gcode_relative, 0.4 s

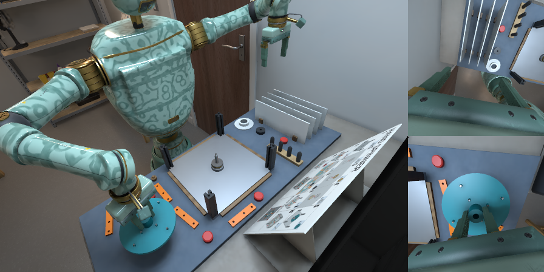R 527 -319 935, 1 0 -100, 29 -96 1, 31. L 385 394 1108, 0 0 -100, 0 -100 0, 110. Base. Camera 893 -313 1452, -65 40 -65, 62 78 -13

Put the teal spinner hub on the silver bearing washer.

T1 G91 G1 X-22.8 Y101.5 Z37.5 A-0.2 B0.0 C18.7 S0.0
